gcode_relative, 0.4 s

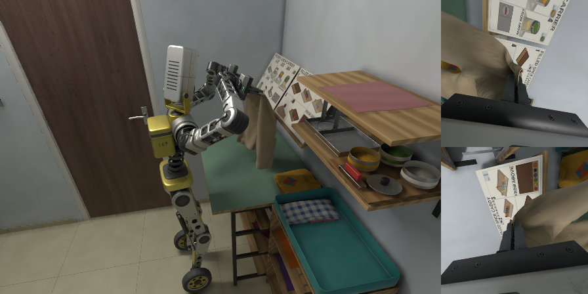R 428 -143 1390, 91 -1 -41, -41 2 -91, 4. L 473 127 1369, 88 -30 -37, 37 -5 93, 3. Base. Camera -101 -1217 1826, 24 81 -53, 95 -31 -5

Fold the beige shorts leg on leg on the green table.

T1 G91 G1 X2.4 Y-2.1 Z-3.7 A-0.7 B-3.7 C-1.5 S5.1
T2 G91 G1 X-0.8 Y2.3 Z15.8 A2.9 B-2.5 C2.4 S4.9
